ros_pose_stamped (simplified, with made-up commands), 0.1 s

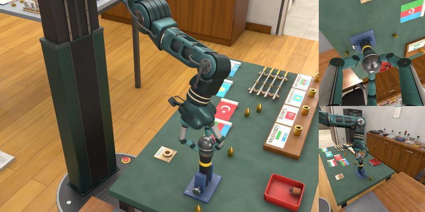R 615 -120 178, 16 23 -96, 54 80 28, 44, tips 0 -31 152, 26 15 152, -26 15 152. Camera 1041 -802 870, -54 61 -58, 75 66 -1
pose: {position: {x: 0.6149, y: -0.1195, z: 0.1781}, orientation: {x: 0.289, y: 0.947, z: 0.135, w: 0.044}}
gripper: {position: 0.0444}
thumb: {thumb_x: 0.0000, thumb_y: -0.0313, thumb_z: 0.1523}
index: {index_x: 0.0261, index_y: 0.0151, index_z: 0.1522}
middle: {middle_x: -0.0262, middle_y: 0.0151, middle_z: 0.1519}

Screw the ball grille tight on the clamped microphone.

pose: {position: {x: 0.6157, y: -0.1186, z: 0.1780}, orientation: {x: 0.513, y: 0.846, z: 0.124, w: 0.075}}
gripper: {position: 0.0299}
thumb: {thumb_x: 0.0000, thumb_y: -0.0133, thumb_z: 0.1457}
index: {index_x: 0.0061, index_y: 0.0036, index_z: 0.1426}
middle: {middle_x: -0.0060, middle_y: 0.0036, middle_z: 0.1424}
